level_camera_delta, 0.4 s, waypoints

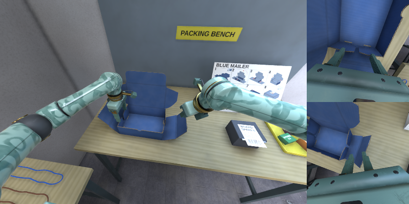R 144 377 330, -18 89 43, 93 1 36, 25. L -174 464 406, 1 100 2, -20 2 -98, 76. Base. Head 9 43. Camera 1408, 0 68 73, 100 0 0

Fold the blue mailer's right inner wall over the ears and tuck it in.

R552513509506526521530 L499509501499500501501 B500500500
